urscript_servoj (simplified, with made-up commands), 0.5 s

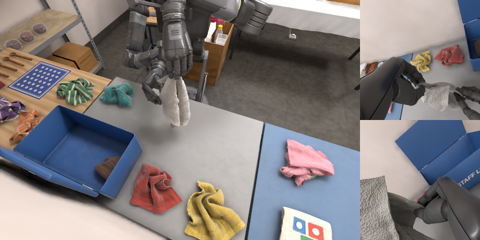R joints 43 8 -48 107 -21 -71 128, 585 36 1008, 69 67 -27, 70 -71 2, 0, tips 12 37 125, 17 52 126, 4 51 125, -12 47 122, -28 49 109. L joints 110 18 -75 77 63 -105 72, 581 90 1151, 0 0 -100, -93 -36 0, 2, tips 14 -43 122, 20 -60 125, 4 -60 125, -12 -55 122, -28 -57 109. Torso joints 260. Base. Camera 978 214 1514, -53 -13 -84, -24 97 0
right: servoj([0.7485, 0.1350, -0.8450, 1.8681, -0.3584, -1.2320, 2.2272])
right: rq_move(255)
right: set_thumb([0.012, 0.037, 0.125])
right: set_index([0.017, 0.052, 0.126])
right: set_middle([0.004, 0.051, 0.125])
right: set_ring([-0.012, 0.047, 0.122])
right: set_little([-0.028, 0.049, 0.109])
left: servoj([1.9137, 0.3146, -1.3055, 1.3468, 1.0987, -1.8256, 1.2556])
left: rq_move(250)
left: set_thumb([0.014, -0.043, 0.122])
left: set_index([0.020, -0.060, 0.125])
left: set_middle([0.004, -0.060, 0.125])
left: set_ring([-0.012, -0.055, 0.122])
left: set_little([-0.028, -0.057, 0.109])
set_torso([0.260])
set_base([0.000, 0.000, 0.0000])

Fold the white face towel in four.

right: servoj([0.9418, 0.2262, -0.8180, 1.9021, 0.0467, -1.3747, 1.9125])
right: set_thumb([0.017, 0.063, 0.115])
right: set_index([0.019, 0.037, 0.120])
right: set_middle([0.005, 0.045, 0.122])
right: set_ring([-0.012, 0.048, 0.122])
left: servoj([1.8700, 0.4482, -1.2520, 1.4547, 1.1476, -1.7025, 1.0190])
left: rq_move(255)
left: set_thumb([0.017, -0.054, 0.117])
left: set_index([0.020, -0.051, 0.122])
left: set_middle([0.004, -0.056, 0.123])
left: set_little([-0.027, -0.057, 0.109])
set_torso([0.259])
